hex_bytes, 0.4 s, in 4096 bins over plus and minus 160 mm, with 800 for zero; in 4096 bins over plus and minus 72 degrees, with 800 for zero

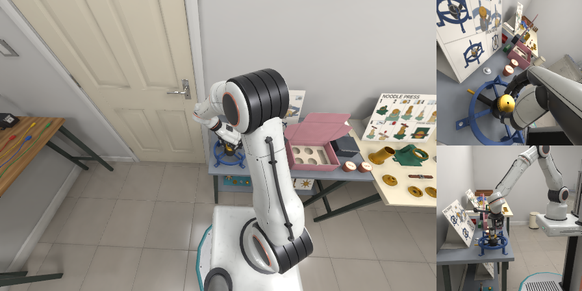R 71 726 522, 1 100 0, 100 -1 -5, 49, tips 21 31 176, 34 100 178, 9 102 178, -14 61 79, -31 59 72. Base. Camera 829, 0 81 58, 100 0 0

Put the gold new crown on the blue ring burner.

800801870800800800C00800800800800800800800800800800800800800800800800800800
